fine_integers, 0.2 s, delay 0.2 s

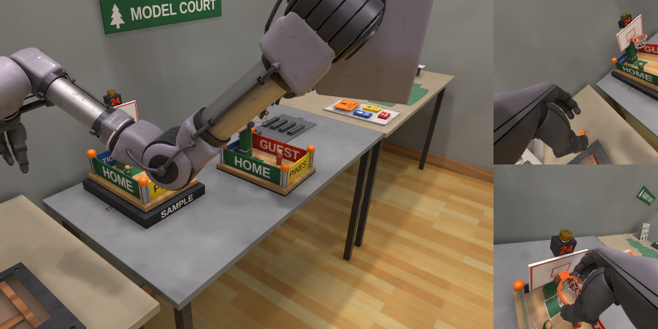R 341 -493 248, 25 9 -96, 32 -95 0, 48, tips 15 12 124, 23 75 125, 5 75 125, -12 43 56, -28 40 51. L 658 245 361, 0 -1 -100, -91 42 0, 39, tips 15 -20 124, 23 -74 125, 5 -74 125, -11 -40 66, -27 -38 60. Base. Camera -24 754 753, 28 -83 -49, -95 -32 1
34088,-49327,24817,-30279,-4896,-4087,4836,1505,1172,12437,2306,7547,12522,500,7469,12546,-1176,4261,5555,-2774,4011,5074,65782,24471,36136,16865,-26469,96,3908,1488,-2003,12399,2293,-7407,12519,500,-7416,12544,-1131,-4014,6583,-2707,-3771,5952,0,0,0

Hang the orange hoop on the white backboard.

34440,-51110,22540,-30375,-4532,-4106,3368,1606,2468,12334,2217,6865,12413,500,6860,12414,-1165,4265,5547,-2733,3939,5120,65788,24661,36174,16873,-26473,94,3917,1494,-1980,12400,2275,-7414,12517,500,-7384,12468,-1132,-4017,6552,-2712,-3744,5944,-1,0,0
